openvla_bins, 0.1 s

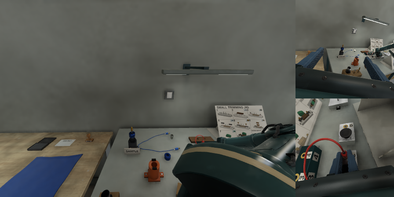R 581 369 616, 77 55 33, 17 32 -93, 15. L -344 170 103, 39 -22 89, 92 15 -36, 110. Base. Head -51 18. Camera 593, 0 -95 -31

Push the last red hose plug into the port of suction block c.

128 124 127 128 128 127 0 128 128 128 128 128 128 255 128 128 128 128 128
